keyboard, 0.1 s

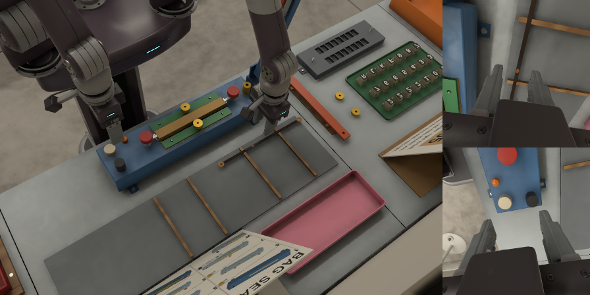R -213 780 511, 1 100 0, 56 0 -83, 60. L 152 886 603, -1 100 1, 57 2 -82, 36. Base. Camera 973, 4 86 51, 100 -5 0

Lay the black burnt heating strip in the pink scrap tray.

R> a1 L> f1
